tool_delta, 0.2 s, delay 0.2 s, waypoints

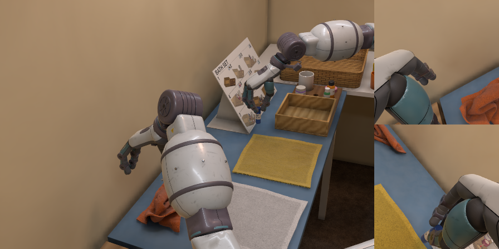R 212 734 1347, 0 100 0, -100 0 -2, 9, tips 22 43 153, 30 70 154, 5 74 154. L -149 659 893, 0 100 0, 92 0 -40, 119, tips 22 14 152, 30 -130 154, 6 -130 154. Camera 1693, -4 50 86, 100 8 0

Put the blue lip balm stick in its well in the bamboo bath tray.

R504420490500500500491t500504498i500499500m500498499 L500500500500500500500
